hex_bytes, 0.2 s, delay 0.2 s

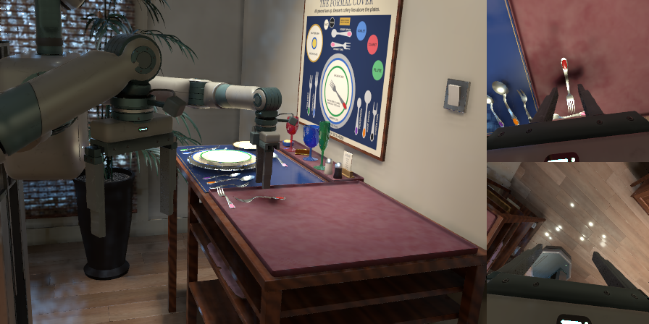R -167 311 789, 0 100 0, -65 0 -76, 128. L 80 465 1519, 0 100 0, 30 0 -95, 51. Base. Camera 532, 1 26 97, 100 -4 0

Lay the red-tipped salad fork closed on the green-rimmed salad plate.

8008008008008008000007FA7FD865800800800C88800800800
